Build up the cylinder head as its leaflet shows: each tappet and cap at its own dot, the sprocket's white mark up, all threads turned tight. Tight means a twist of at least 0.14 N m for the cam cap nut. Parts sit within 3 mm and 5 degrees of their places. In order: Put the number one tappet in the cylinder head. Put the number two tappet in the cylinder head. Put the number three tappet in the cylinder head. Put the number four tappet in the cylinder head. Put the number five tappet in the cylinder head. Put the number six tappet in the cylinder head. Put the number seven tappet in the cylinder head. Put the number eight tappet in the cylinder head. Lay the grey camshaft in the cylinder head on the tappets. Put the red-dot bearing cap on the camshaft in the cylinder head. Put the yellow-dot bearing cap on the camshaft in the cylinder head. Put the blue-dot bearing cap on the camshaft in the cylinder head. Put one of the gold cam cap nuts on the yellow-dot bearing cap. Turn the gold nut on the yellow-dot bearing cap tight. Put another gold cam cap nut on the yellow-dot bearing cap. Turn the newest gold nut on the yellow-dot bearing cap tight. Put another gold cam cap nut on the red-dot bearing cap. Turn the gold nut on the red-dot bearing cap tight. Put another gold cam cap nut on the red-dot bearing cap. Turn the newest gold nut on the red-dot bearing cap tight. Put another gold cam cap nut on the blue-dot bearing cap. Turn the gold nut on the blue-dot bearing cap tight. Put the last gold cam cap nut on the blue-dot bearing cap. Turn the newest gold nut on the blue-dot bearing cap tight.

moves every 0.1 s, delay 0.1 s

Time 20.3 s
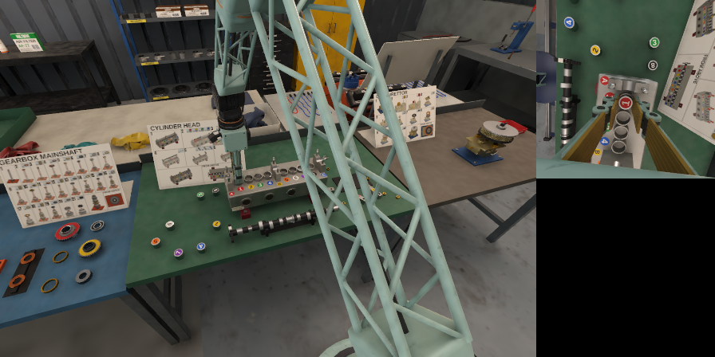C543 R468666431500600500471500596030e498490362 E484543

hold
R500500500500500500518
hold
hold
hold
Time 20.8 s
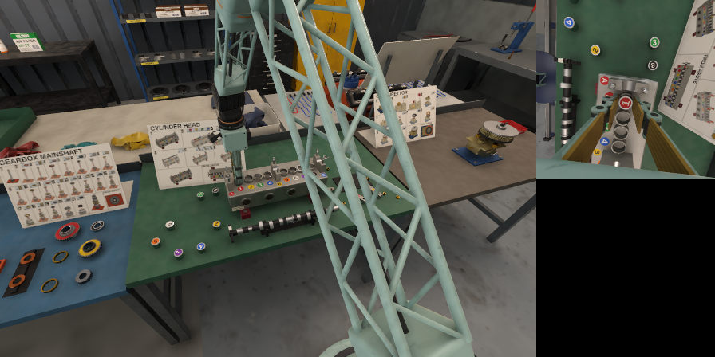C543 R468666430500600500471500596046e498490362 E484543

R500498500
R500490500
R500479499
R498462497
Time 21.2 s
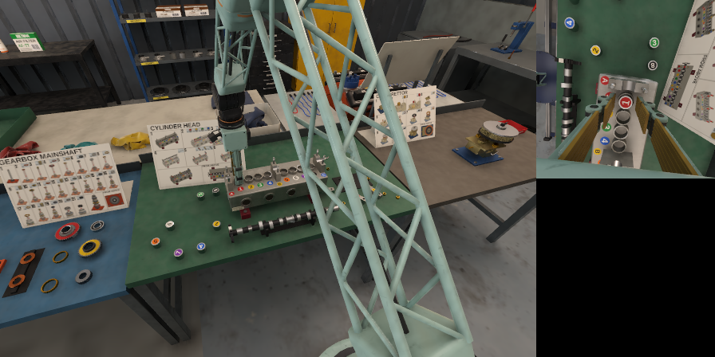C543 R468664430500600500471500596049e499488360 E484543

R494452492
R485457475
R476471458
R470492449
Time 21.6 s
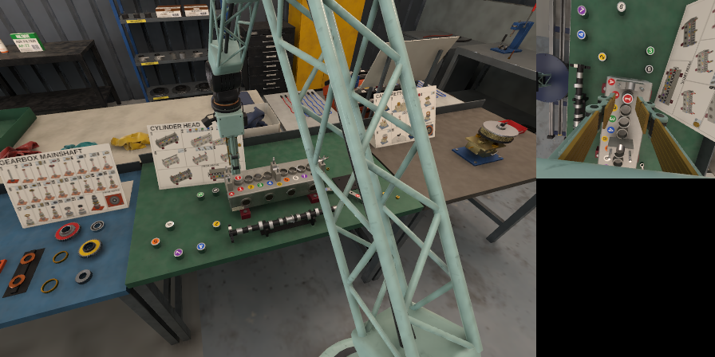C543 R465647426499600501471499596048e501479350 E484543

R470511448
R473532454
R478547462
R484557473
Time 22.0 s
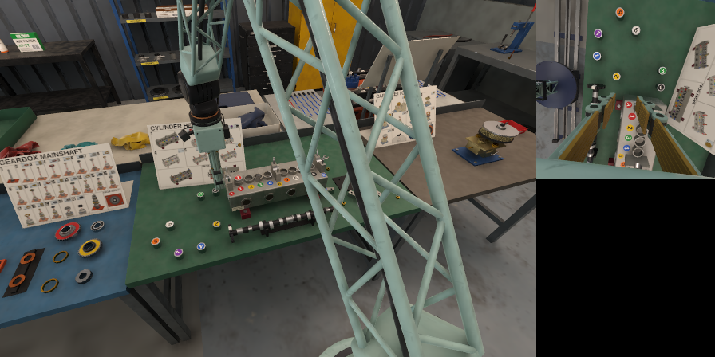C543 R452653403501600502471499596048e489477341 E484543

R489561481
R493560486
R495555490
R497542495
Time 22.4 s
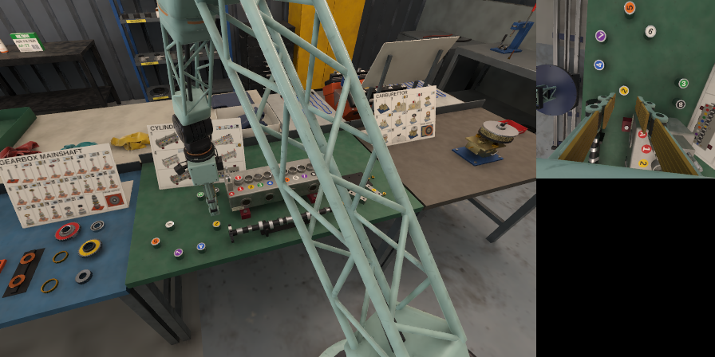C543 R447678395501600500471500596048e478491351 E484543

R499528498
R500513499
hold
hold
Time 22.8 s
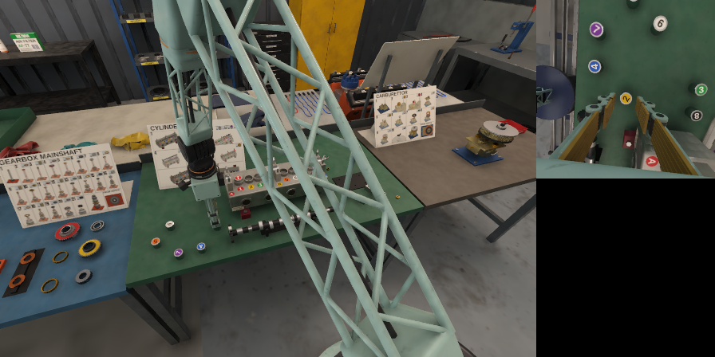C543 R447688394500600500471500596048e475496355 E484543

hold
R500509501
R500517501
R500520501
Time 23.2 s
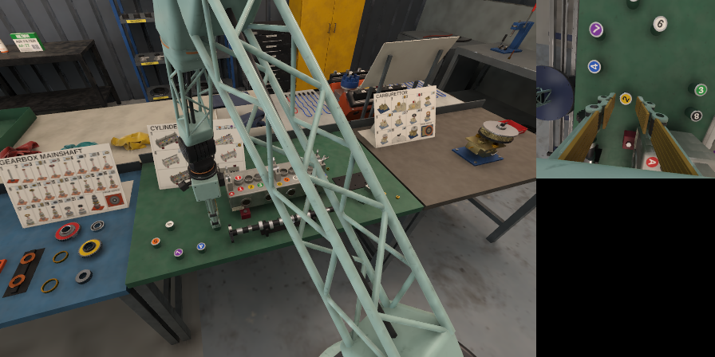C543 R447689394500600500471500596048e474497356 E484543

R500517500500500500472
R500510500
hold
hold
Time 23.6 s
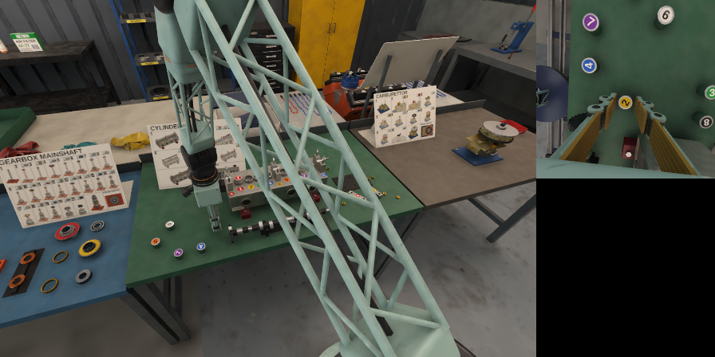C543 R447697394500600500471500596037e472502359 E484543

R500500500
hold
R500498500
R500491500
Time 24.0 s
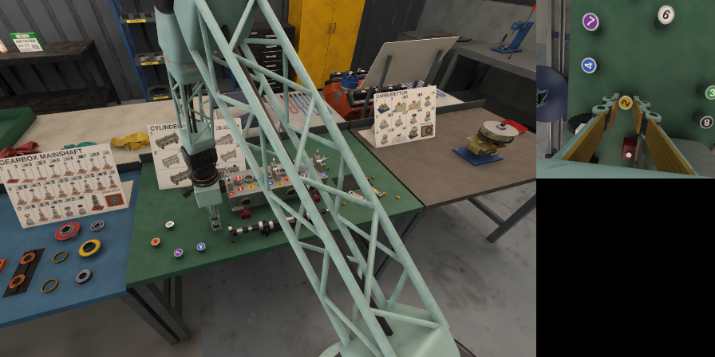C543 R447696394500600500471500596030e472502359 E484543

R500480500
R500465500
R501453501
R504444505
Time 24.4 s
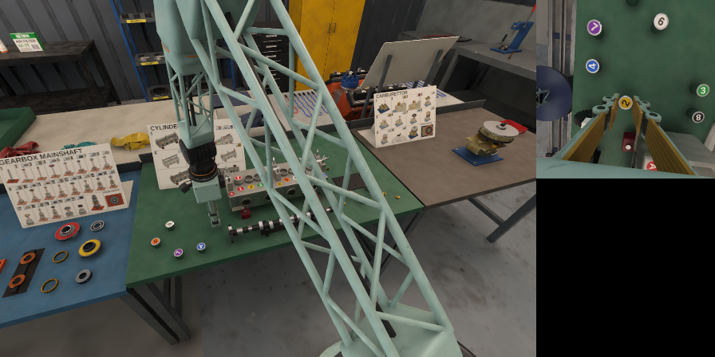C543 R447688394500600501471499596030e475496355 E484543

R508441509
R512442514
R515444520
R520448525
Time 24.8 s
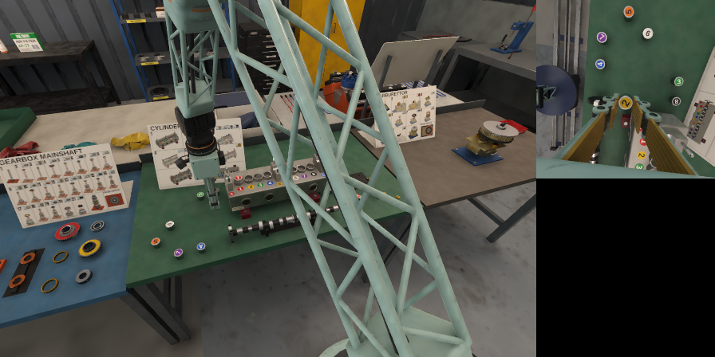C543 R450664398499600501471499596030e487480344 E484543

R524453531
R530463537
R534474542
R537487547
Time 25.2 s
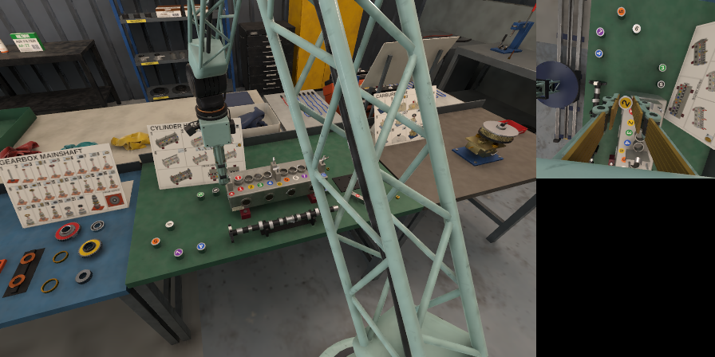C543 R460643410499600500471500596030e499472340 E484543

R538499548
R533515541
R525528531
R514536518
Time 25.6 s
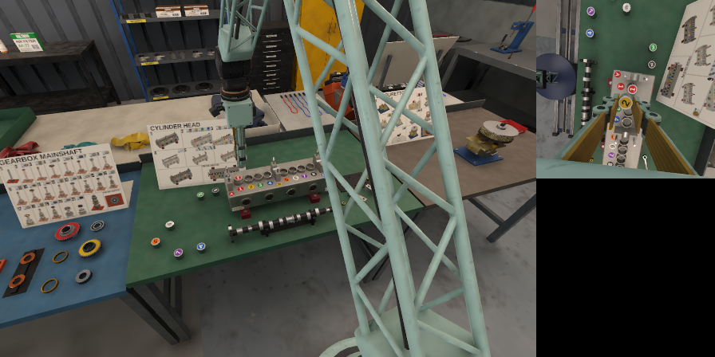C543 R474642429499600498471502596030e508477351 E484543

R506539507
R502534501
R501524500
R500511499
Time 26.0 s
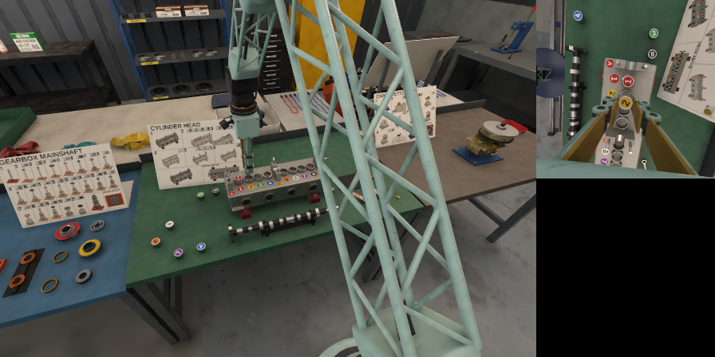C543 R479658434500600499471501596030e506486361 E484543

hold
R500500499
hold
hold
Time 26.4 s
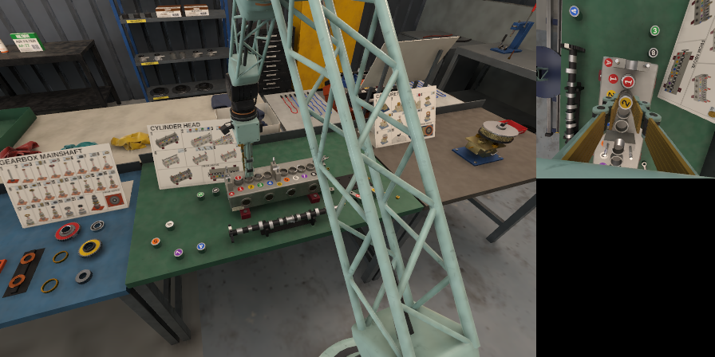C543 R478660434500600500471500596030e506486361 E484543

hold
R500505500
R500509500
R500511501
